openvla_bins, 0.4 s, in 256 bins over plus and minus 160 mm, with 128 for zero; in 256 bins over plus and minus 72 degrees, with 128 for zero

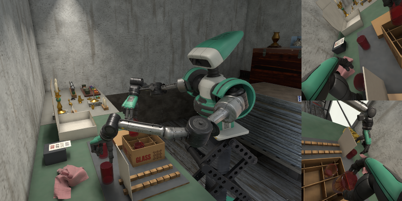R -99 111 1125, 3 96 29, -36 28 -89, 51, tips 15 12 124, 24 79 125, 6 78 125, -10 43 56, -22 42 51. L -206 252 913, 3 96 29, 72 18 -67, 74, tips 15 -3 125, 24 -91 125, 6 -92 125, -10 -40 66, -22 -39 59. Base. Camera 651, -2 -96 -29

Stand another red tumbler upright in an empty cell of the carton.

131 151 134 127 127 127 96 128 128 128 128 128 128 128 128 128 128 128 128 128 128 128 128 152 136 128 129 128 194 128 128 128 128 128 128 128 128 128 128 128 128 128 128 128 128 128 128
